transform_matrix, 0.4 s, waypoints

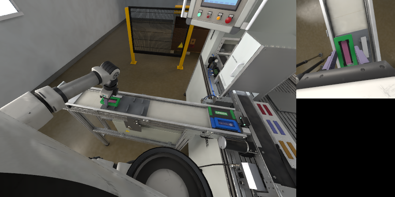R 521 396 74, -5 32 -94, 99 17 1, 55. Base. Head 22 50. Camera 242 29 551, 60 24 -77, 38 -93 0
matrix: -0.160 0.986 -0.048 0.521 0.931 0.167 0.324 0.396 0.327 0.007 -0.945 0.074; gripper: 0.055
base: 0.000 0.000 0.000
head: 0.385 0.872

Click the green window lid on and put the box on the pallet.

matrix: 0.283 0.954 0.099 0.562 0.904 -0.300 0.305 0.302 0.321 0.003 -0.947 0.089; gripper: 0.045
